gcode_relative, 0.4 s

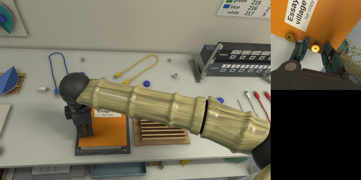R 479 207 878, 0 0 -100, -64 -77 -1, 50. Camera 306 -67 1522, 53 29 -80, 60 -79 11

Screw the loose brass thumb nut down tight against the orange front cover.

G91 G1 X-0.3 Y-0.1 Z10.3 A0.0 B0.0 C0.0 S50.1
